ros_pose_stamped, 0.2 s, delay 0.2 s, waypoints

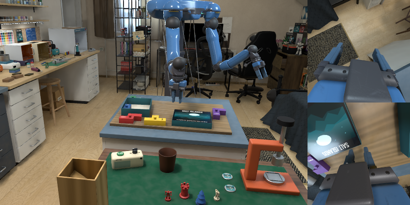R 522 -538 106, 0 0 -100, -85 -53 0, 32. L 563 303 152, 49 9 -87, 18 -98 0, 94. Base. Camera 1590 -1523 592, -75 57 -33, 60 80 2
right_pose: {position: {x: 0.5215, y: -0.5377, z: 0.1060}, orientation: {x: 0.875, y: -0.484, z: 0.000, w: 0.001}}
right_gripper: {position: 0.0316}
left_pose: {position: {x: 0.5633, y: 0.3028, z: 0.1516}, orientation: {x: -0.962, y: -0.088, z: -0.258, w: 0.023}}
left_gripper: {position: 0.0940}
base: {forward: 0.0000, left: 0.0000, turn_left: 0.000}

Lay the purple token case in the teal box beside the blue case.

right_pose: {position: {x: 0.5925, y: -0.4553, z: 0.1054}, orientation: {x: 0.960, y: -0.279, z: 0.000, w: -0.003}}
left_pose: {position: {x: 0.5635, y: 0.3026, z: 0.1523}, orientation: {x: -0.962, y: -0.088, z: -0.258, w: 0.022}}
base: {forward: 0.0003, left: 0.0000, turn_left: 0.001}
